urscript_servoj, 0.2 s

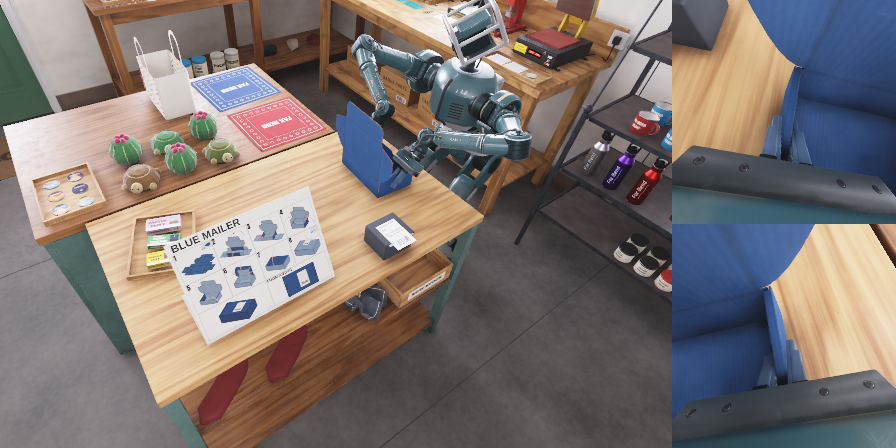R joints 116 21 -121 108 67 -64 98, 525 -71 31, 60 -3 -80, -5 -100 0, 9. L joints 111 45 -115 116 59 -62 79, 533 169 42, 63 -3 -77, -5 -100 0, 9. Torso joints 248. Base. Camera 1426 1004 1054, -42 -55 -72, -82 57 4
servoj([2.0225, 0.3680, -2.1073, 1.8936, 1.1770, -1.1087, 1.7163]) # right
rq_move(234) # right
servoj([1.9290, 0.7851, -1.9993, 2.0275, 1.0300, -1.0853, 1.3762]) # left
rq_move(235) # left
set_torso([0.248])
set_base([0.000, 0.000, 0.0000])

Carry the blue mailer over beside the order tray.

servoj([2.0065, 0.3656, -2.1190, 1.8969, 1.1468, -1.0982, 1.7400]) # right
rq_move(254) # right
servoj([1.8731, 0.7780, -2.0140, 2.0045, 0.9969, -1.0471, 1.3830]) # left
rq_move(236) # left
set_torso([0.246])
set_base([0.000, 0.000, -0.0002])
